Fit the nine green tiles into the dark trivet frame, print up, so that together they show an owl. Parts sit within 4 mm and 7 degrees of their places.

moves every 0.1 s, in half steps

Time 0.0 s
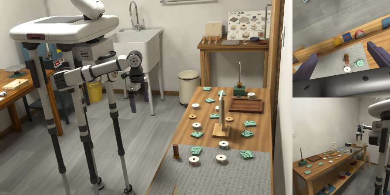C524 R483660587500600500548500588110e396623601

hold
hold
R500502500e499496498
Re497492499
Re497488499
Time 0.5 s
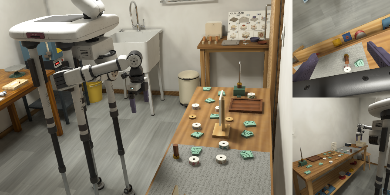C524 R483660587500600500548500588110e396622600

Re496486498
Re496482498
Re496482498
Re496482498
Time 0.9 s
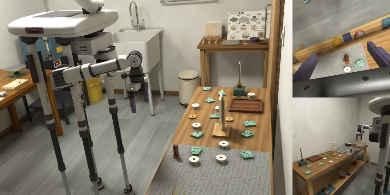C524 R483660587500600500548500588110e395619600

Re496480498
Re497482499
R500500500e497484499
Re497486499
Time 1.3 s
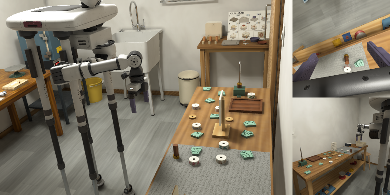C524 R483660587500600500548500588110e394615600

R500498500
Re500494500
hold
hold
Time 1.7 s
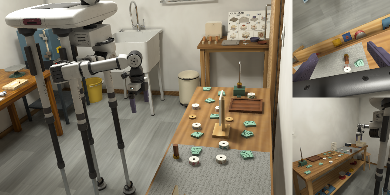C524 R483660587500600500548500588110e394613600

hold
hold
B502501500
B509503500
B521508500
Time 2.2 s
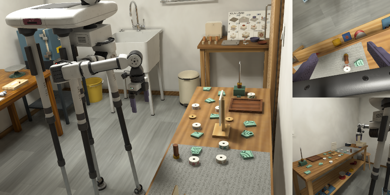C524 R484660586501600500548500588110e396613599

B534514499
B545518499
B552521499
B556522499
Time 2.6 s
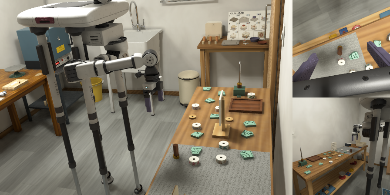C524 R504660584500600500548500588110e415613597

B557522499
B554521500
B547519500
B538515499
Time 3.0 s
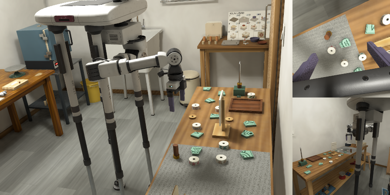C524 R526660581500600500548500588110e439613594

B527510499
B513505500
hold
hold
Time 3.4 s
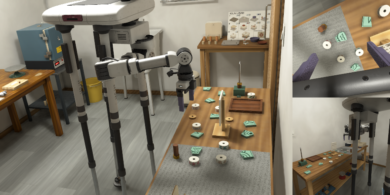C524 R537660579500600500548500588110e447613592

hold
hold
hold
hold
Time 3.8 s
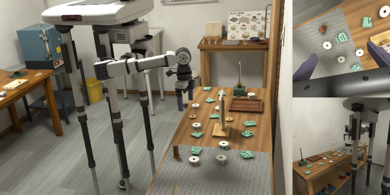C524 R536660579500600500548500588110e447613593

hold
hold
R510500517500500500467
R520500539
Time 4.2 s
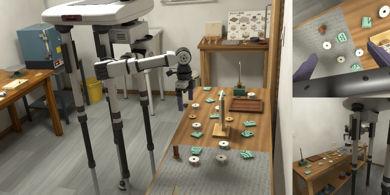C524 R537660581500600500548500588110e447613592

R534498566500498500500
R546498587
R553500599500496500500
R555500607500496500500
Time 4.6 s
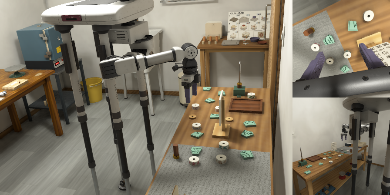C524 R546660598500600500547500589077e456611589

R556500608500496500500
R556500608502496499500
R557500610502496499500
R557500610500496500500
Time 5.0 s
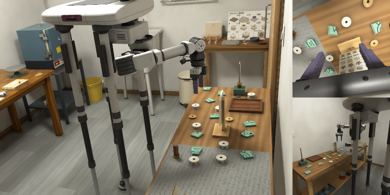C524 R556660619500600500544500590077e476607584

R556500608500496500500
R556500608502494499500e618474508
R556498608
R556498608502496499500
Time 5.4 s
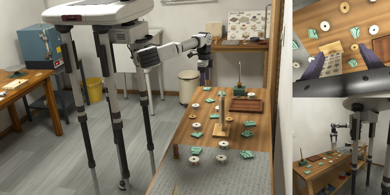C524 R570660645500600500541500591077e502601585

R557500610502496499500
R556502611500496500500
R555500609500496500500
R555500609502494499500
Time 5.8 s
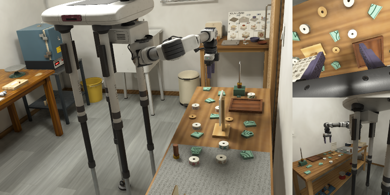C524 R582660669499600499538501592077e530597596

R556502608
R556504608502496499500
R555510607500494500500
R554518608
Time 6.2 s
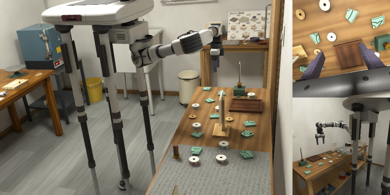C524 R594661692499600500535500594077e552597613

R553528606501496497500
R552540602501496497500
R550556594502496499500
R545572585500496500500
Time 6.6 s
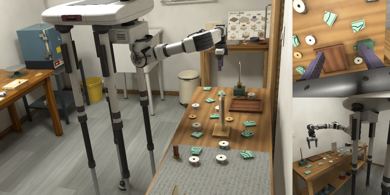C524 R606669715499600500532500595077e568603633

R537588571499494498500
R529600557
R521602536502496499500
R514596520
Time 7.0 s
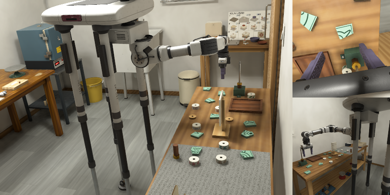C524 R612689728500600499529501596077e576614647

R507580508502498499500
R502560503
R500540500
R500524500
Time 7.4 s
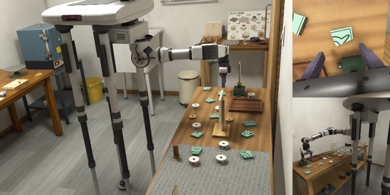C524 R613703729500600500528500596077e577622649

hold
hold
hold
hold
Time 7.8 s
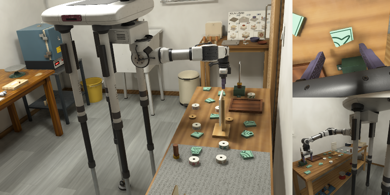C524 R613704729500600500529500596077e577623649

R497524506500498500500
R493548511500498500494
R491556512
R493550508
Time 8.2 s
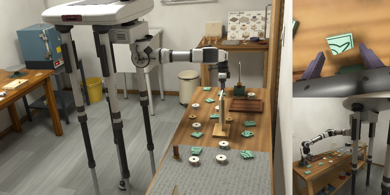C524 R612712731500600500528500596077e577627652

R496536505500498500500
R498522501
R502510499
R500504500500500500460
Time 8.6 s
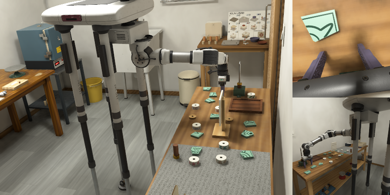C524 R612718731500600500527500596071e577630653

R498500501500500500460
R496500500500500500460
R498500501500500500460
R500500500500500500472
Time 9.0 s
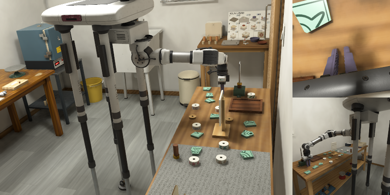C524 R611718731500600500527500596006e577630653

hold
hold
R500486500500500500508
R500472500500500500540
